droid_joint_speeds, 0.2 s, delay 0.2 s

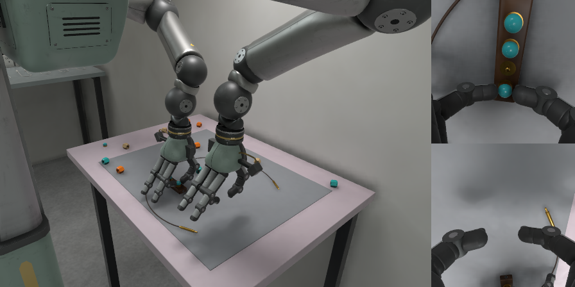R joints 80 53 -124 133 -62 -28 -17, 269 -241 65, -7 0 -100, -100 -1 7, 29, tips 0 -25 129, 23 103 129, 0 22 131, -23 100 131. L joints 71 -5 -117 101 -67 -19 16, 266 -61 16, -8 0 -100, 100 2 -8, 13, tips 0 18 128, 23 -89 140, 0 -13 130, -23 -86 142. Torso joints 891. Base. Camera -137 -668 487, 60 67 -43, 75 -66 2

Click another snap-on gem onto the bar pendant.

[0.00, 0.00, 0.00, 0.00, 0.00, 0.00, 0.00, 0.77, 0.000, 0.000, 0.000, 0.000, 0.000, 0.000, 0.000, 0.000, 0.000, 0.000, 0.000, 0.000, 0.01, 0.00, 0.01, 0.01, -0.01, 0.01, 0.01, 0.89, 0.000, -0.006, -0.001, 0.000, -0.024, -0.017, 0.000, 0.000, 0.000, 0.000, -0.023, -0.018, 0.000, 0.000, 0.000, 0.00]
